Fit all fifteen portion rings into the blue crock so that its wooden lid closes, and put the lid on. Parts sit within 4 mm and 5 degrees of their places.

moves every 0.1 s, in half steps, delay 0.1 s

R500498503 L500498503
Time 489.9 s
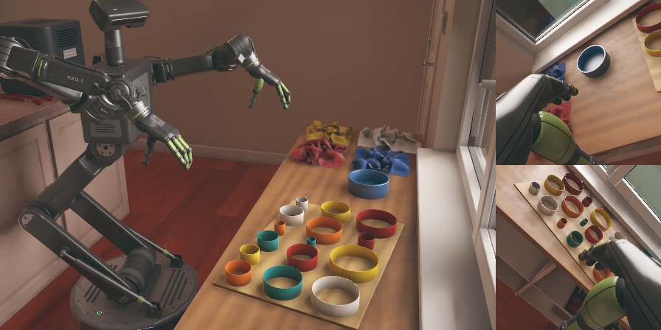C522 R447623557501600500599499488096t515488623i521606624m504606625r487607622l472604602e350553559 L519610651500600500401500512096t515512623i521394624m504394625r487393622l472396602e479585726

B502498498
B506492494
B512484488
B518476483
B523468477
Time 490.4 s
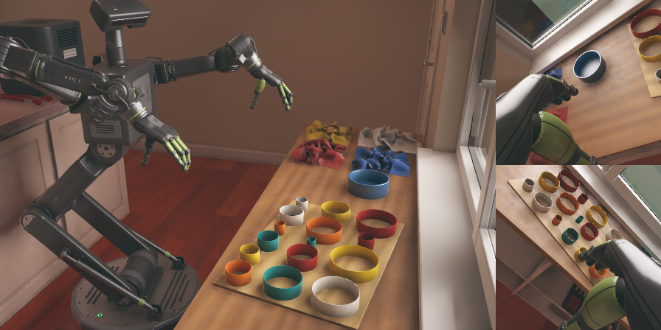C522 R446622551501600500599499485096t515488623i521606624m504606625r487607622l472604602e350553556 L521610643500600500401500514096t515512623i521394624m504394625r487393622l472396602e483585720

B527462473
B531456469
B535452465
B537449462
B538446461
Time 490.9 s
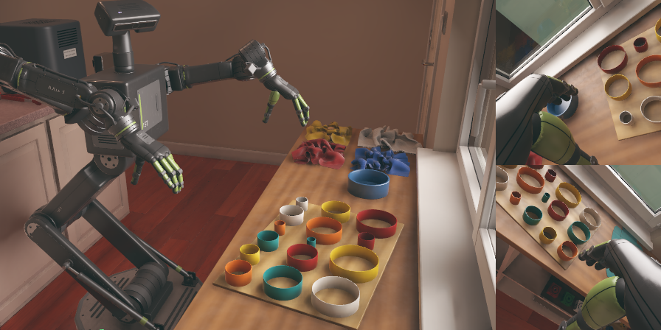C522 R446623518501600500597499474096t515488623i521606624m504606625r487607622l472604602e350553536 L531610601500600500403500526096t515512623i521394624m504394625r487393622l472396602e500585685

B539445461
L497498500 B538446461
B537447462
B535451465
B532455467
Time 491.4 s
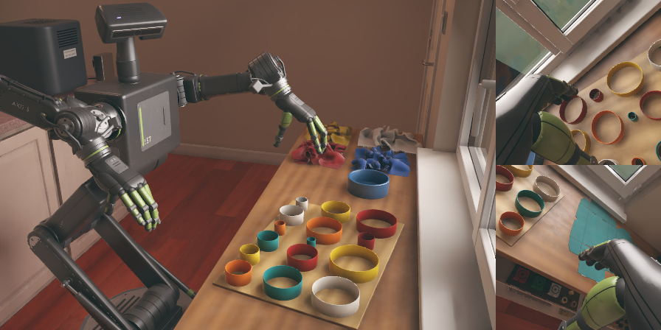C522 R439623477501600500592499460096t515488623i521606624m504606625r487607622l472604602e347553510 L535610546500600500408500540096t515512623i521394624m504394625r487393622l472396602e517585635

B529460471
B525466476
B520473480
B514481486
B508489492
